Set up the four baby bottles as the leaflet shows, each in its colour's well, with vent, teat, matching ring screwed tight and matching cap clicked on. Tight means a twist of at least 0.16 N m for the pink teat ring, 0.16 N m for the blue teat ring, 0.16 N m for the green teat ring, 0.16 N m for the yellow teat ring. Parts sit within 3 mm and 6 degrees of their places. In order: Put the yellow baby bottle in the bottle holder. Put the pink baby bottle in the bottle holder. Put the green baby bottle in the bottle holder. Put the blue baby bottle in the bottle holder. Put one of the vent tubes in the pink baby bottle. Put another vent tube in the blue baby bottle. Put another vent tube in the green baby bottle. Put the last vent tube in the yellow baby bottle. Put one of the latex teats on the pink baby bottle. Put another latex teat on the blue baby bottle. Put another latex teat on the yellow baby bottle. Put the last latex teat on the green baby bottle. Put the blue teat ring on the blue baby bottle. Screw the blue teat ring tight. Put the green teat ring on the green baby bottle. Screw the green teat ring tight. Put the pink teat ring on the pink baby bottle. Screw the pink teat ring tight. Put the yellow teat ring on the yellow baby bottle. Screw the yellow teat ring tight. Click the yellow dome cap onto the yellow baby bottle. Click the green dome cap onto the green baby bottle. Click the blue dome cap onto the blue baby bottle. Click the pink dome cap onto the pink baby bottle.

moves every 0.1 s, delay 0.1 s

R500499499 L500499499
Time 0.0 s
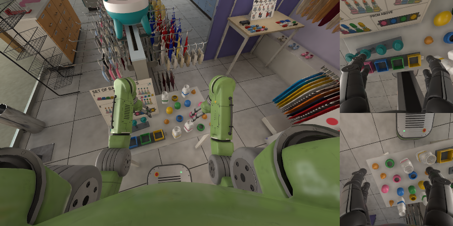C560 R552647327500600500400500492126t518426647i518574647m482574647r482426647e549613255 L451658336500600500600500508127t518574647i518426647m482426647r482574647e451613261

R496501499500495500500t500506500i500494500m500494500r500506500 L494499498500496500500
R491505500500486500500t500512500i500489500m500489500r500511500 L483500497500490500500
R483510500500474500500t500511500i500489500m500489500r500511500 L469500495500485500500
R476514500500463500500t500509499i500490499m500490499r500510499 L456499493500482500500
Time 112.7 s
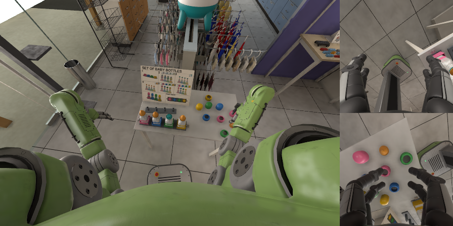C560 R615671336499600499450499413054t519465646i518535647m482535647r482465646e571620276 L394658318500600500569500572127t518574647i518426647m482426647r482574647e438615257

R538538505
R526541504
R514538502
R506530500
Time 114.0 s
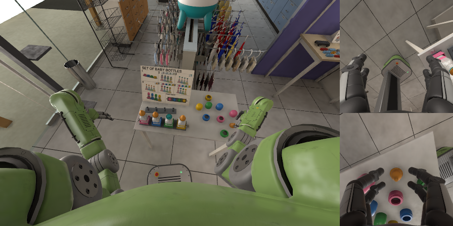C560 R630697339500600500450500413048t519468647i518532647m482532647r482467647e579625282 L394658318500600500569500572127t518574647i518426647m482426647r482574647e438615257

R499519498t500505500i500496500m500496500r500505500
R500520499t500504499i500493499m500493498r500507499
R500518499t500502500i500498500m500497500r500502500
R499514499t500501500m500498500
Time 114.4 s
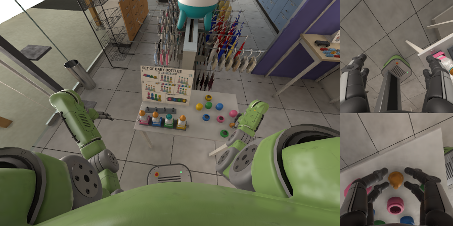C560 R630705338500600500450500413032t519476646i518524646m482523646r482476646e580626282 L394658318500600500569500572127t518574647i518426647m482426647r482574647e438615257

R499507499t500504499i500494499m500494499r500506499
Rt500507498i500489497m500489497r500511497
Rt500508498i500488496m500487496r500513496
hold
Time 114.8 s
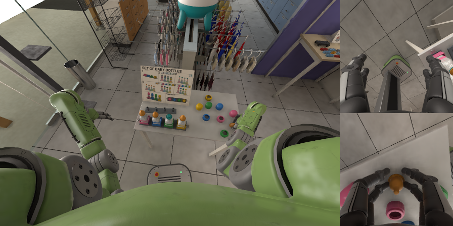C560 R630707338500600500450500413016t519483645i518515644m482522646r482477646e580627282 L394658318500600500569500572127t518574647i518426647m482426647r482574647e438615257

Rt500496502i500507503m500499501r500502501
hold
Ri500508503
hold
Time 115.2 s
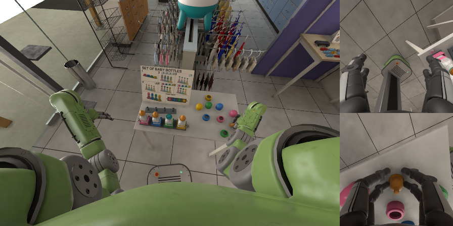C560 R630707339500600500450500413025t519479646i518520647m482523647r482477647e580627282 L394658318500600500569500572127t518574647i518426647m482426647r482574647e438615257

R500498499
R500490499r500503499
R499478500m500497499r500504499
R495463500
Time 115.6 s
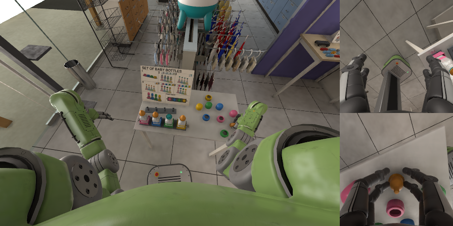C560 R630703338500600500450500413026t519479647i518521647m482523648r482477647e579626282 L394658318500600500569500572127t518574647i518426647m482426647r482574647e438615257

R491451501r500504499
R483445503m500496499
R474445505m500496498
R463451507m500495498r500505498
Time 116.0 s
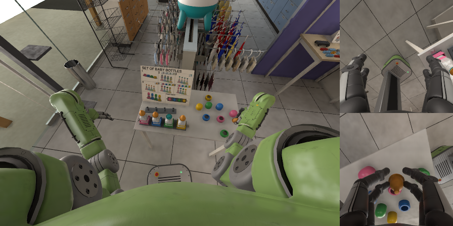C560 R623681340501600501450501413027t519479647i518521647m482523647r482477647e574623279 L394658318500600500569500572127t518574647i518426647m482426647r482574647e438615257

R455459509
R447467510
R443474510m500495499r500505499
R440482509
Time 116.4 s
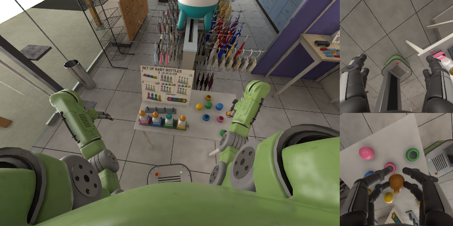C560 R602666344501600501450501413027t519479647i518521647m482523647r482478647e565620277 L394658318500600500569500572127t518574647i518426647m482426647r482574647e438615257

R438488509m500494499
R437493509r500506499e480494498 Le500501500
R437496509
R437499507
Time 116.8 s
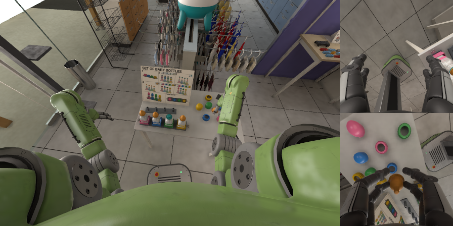C560 R575664348501600500450501413027t519479647i518521647m482523647r482478647e556620276 L394659318500600500569500573127t518574647i518426647m482426647r482574647e438617257

R437500506m500494498r500506498
R437499505m500493498
R436500503
R436500501r500506498
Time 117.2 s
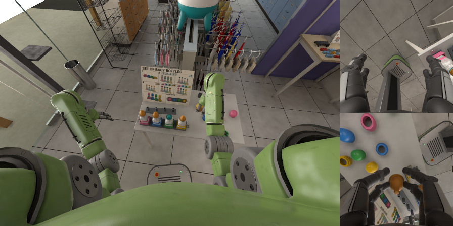C560 R548664351501600500450500413027t519479647i518521647m482522647r482478647e549621276 L394659318500600500569500572127t518574647i518426647m482426647r482574647e438617257

R437499499
R437499495m500493498r500507498
R438500492
R443502487m500492498
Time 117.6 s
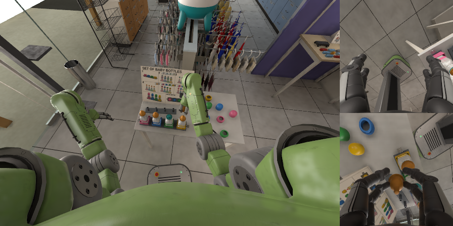C560 R521663349501600500450501413027t519479647i518521647m482522647r482478646e541622278 L395659318500600500569500572127t518574647i518426647m482426647r482574647e438617257

R450506483
R463511483
R477515485
R490513491
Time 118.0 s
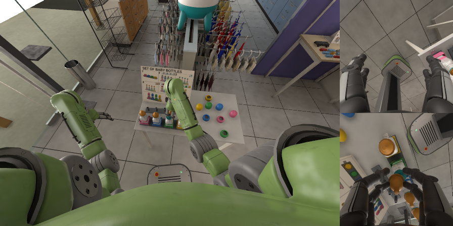C560 R504668343501600500450500413027t519479647i518521647m482522647r482478646e536626276 L395659318500600500569500572127t518574647i518426647m482426647r482574647e438617257

R498508496
R501503499m500492498
R501501499
Rr500508498
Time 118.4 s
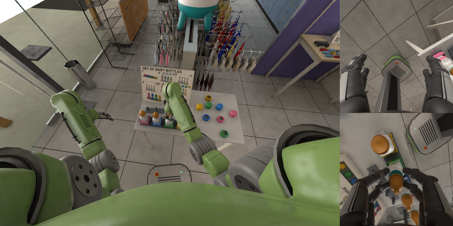C560 R503670342500600500450500413027t519479647i518521647m482522647r482478647e536627275 L395659318500600500569500572127t518574647i518426647m482426647r482574647e438617257

hold
R501500499
R501503500
R501506500
R501508500
R501510499
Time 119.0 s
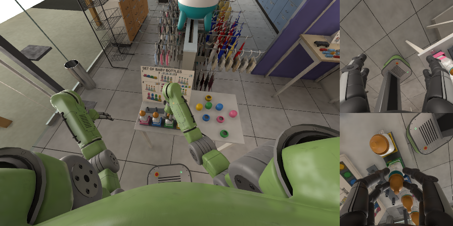C560 R503672342500600500450500413027t519479647i518521647m482522647r482478646e536628275 L395659318500600500569500572127t518574647i518426647m482426647r482574647e438617257

R500509499
R500507499
R501504499m500491498
hold
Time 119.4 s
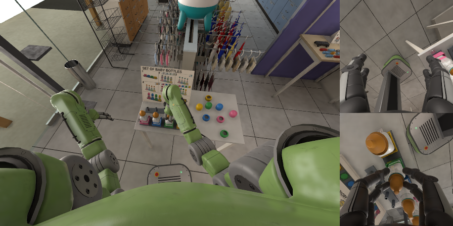C560 R503676342500600500450500413027t519479647i518521647m482522647r482478646e536629274 L395659318500600500569500572127t518574647i518426647m482426647r482574647e438617257

Rr500509499
R501499499
Rr500509498
Rt500497500i500503500m500494498r500506498
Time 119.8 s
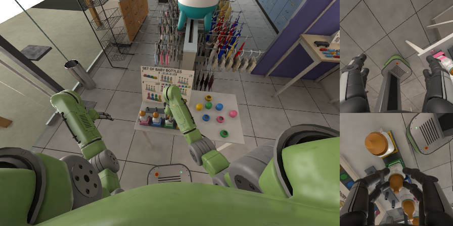C560 R503676342500600500450500413027t519479647i518521647m482522647r482478647e536630274 L395659318500600500569500572127t518574647i518426647m482426647r482574647e438617257

R501499499t500492500i500508500m500501498r500500498
Rt500490500i500510500m500505498r500495498
Rm500507498r500494498
Rm500507500r500493499
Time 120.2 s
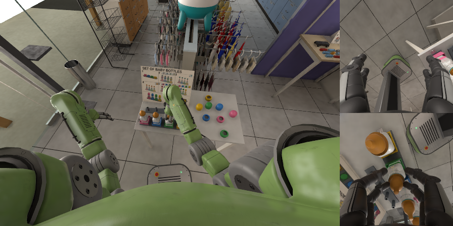C560 R503676342500600500450500413043t519470647i518529647m482524645r482476646e537629274 L395659318500600500569500572127t518574647i518426647m482426647r482574647e438617257

Rm500506501r500494501
hold
R501497499t500497500i500503500m500505501r500495501
R501488499t500492500i500508500m500509501r500491501
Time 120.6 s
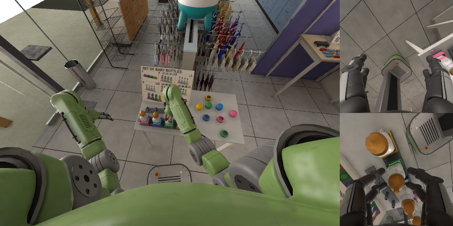C560 R503676342500600500450500413048t519468647i518532647m482531646r482469646e536629274 L395659318500600500569500572127t518574647i518426647m482426647r482574647e438617257

R504479499t500490500i500510500m500510501r500490500
R519474499t500493500
R536474499m500504500
R551481501
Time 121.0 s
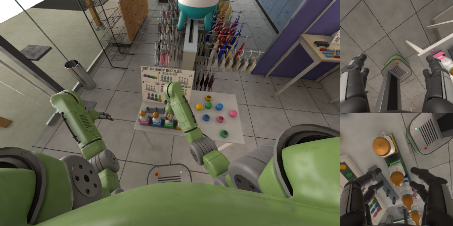C560 R509667342500600500450500413066t519459647i518541647m482541647r482459647e539625273 L395659318500600500569500572127t518574647i518426647m482426647r482574647e438617257

R560489503
R563496506
R563500508
R562504511
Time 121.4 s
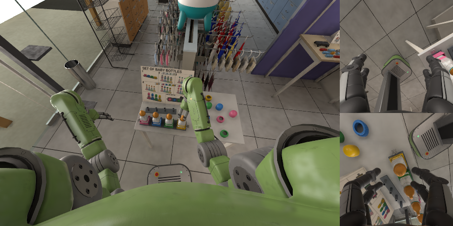C560 R533663344499600500450500413068t519458647i518542647m482542647r482458646e546623272 L394659318500600500569500573127t518574647i518426647m482426647r482574647e438617258

R561508514
R559515516
R556523517
R549533517
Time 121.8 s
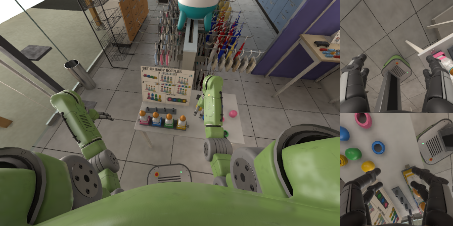C560 R561670351499600499450499413068t519458647i518542647m482542647r482458646e553624277 L394659318500600500569500572127t518574647i518426647m482426647r482574647e438617257

R541541516
R531547513
R520547509
R511541504
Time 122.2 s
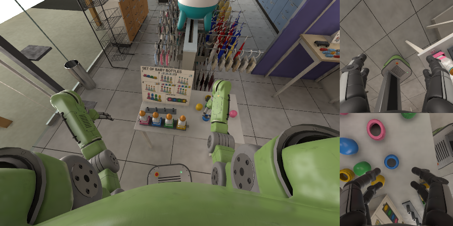C560 R574686357499600499450498413068t519458647i518542647m482542647r482458646e557629283 L394659318500600500569500572127t518574647i518426647m482426647r482574647e438617257

R505533501
R501521500
R500511499501500500500
hold
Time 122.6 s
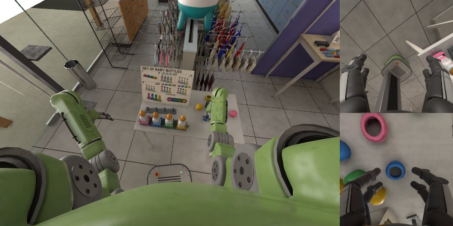C560 R576699358500600499450499413068t519458647i518542647m482542647r482458646e558631283 L394659318500600500569500572127t518574647i518426647m482426647r482574647e438617257

hold
R500500500
hold
R500500499t500503500i500497500m500497500r500503500
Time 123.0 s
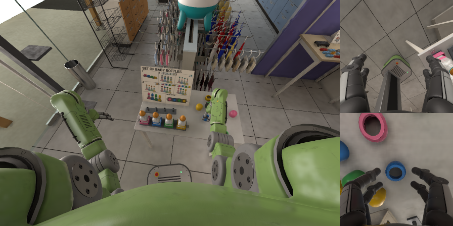C560 R576699358500600500450499413068t519458647i518542647m482542647r482458646e558631283 L394659318500600500569500572127t518574647i518426647m482426647r482574647e438617257

R501505499t500505500i500495500m500495500r500505500
R501511499t500505500i500495500r500505500
R500515499t500505500i500495500m500495500r500505500
R500516499t500505500i500495500m500495500r500505500
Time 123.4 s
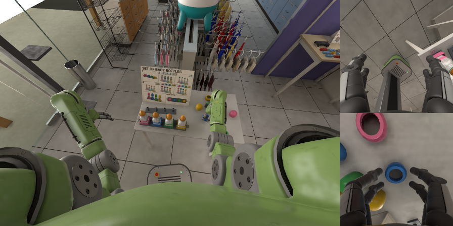C560 R576703358500600500450499413057t519464647i518537647m482537647r482463646e558632284 L394659318500600500569500572127t518574647i518426647m482426647r482574647e438617257

R500515499t500505500i500495500m500495500r500505500
R500511500t500505500i500495500m500495500r500505500
R500506499t500505500i500495500m500494500r500505500
Rt500505500i500495500m500494500r500505500
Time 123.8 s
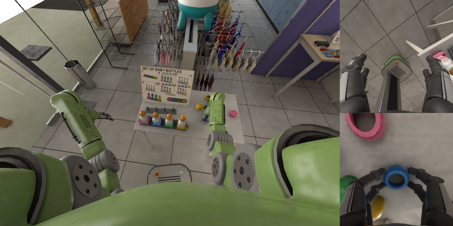C560 R576709358500600499450499413046t519469647i518532647m482532647r482469647e558632284 L394659318500600500569500572127t518574647i518426647m482426647r482574647e438617257

Rt500501500i500498500m500498500r500501500
Rt500504499i500493499m500493499r500506499
Rt500508498i500488497m500488497r500511497
Rt500510497i500485496m500485496r500515496
R500497499501499500500
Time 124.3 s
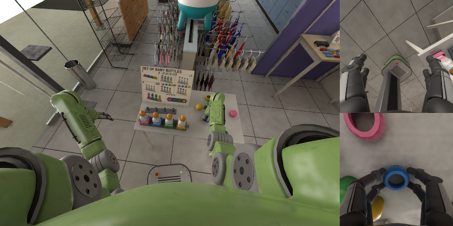C560 R576709358500600500450500413043t519471647i518530647m482530647r482470646e558633284 L394659318500600500569500572127t518574647i518426647m482426647r482574647e438617257

R500489499501493500500i500487497r500513497
R499478499500485499500m500487497
R497463499500475499500
R494452498500466500500
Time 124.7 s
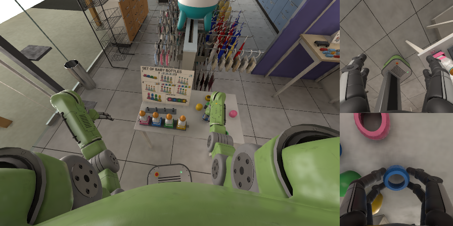C560 R576702358501600501465501406043t519471646i518530646m482529647r482470646e557631282 L394659318500600500569500572127t518574647i518426647m482426647r482574647e438617257

R489445498499461500500
R482443498499458500500
R474444497499456500500
R466449496499456500500
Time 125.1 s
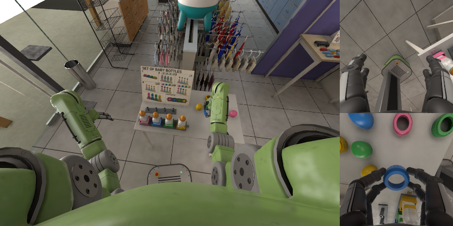C560 R570679357501600501523501403042t519471646i518530646m482529647r482470646e555625281 L394659318500600500569500572127t518574647i518426647m482426647r482574647e438617257

R458456495499456500500
R451463494498456500500
R445472494498456500500
R442479494499456501500
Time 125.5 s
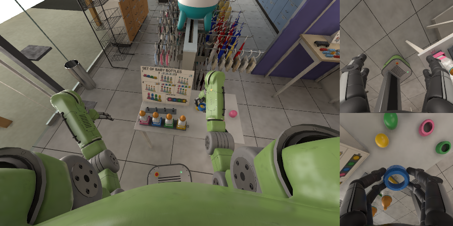C560 R548660355501600501582500443042t519471646i518530646m482529647r482470646e549616280 L394659318500600500569500572127t518574647i518426647m482426647r482574647e438617257

R440485493499456501500
R439490493499457500500
R438495493499457500500
R439498493499457501500
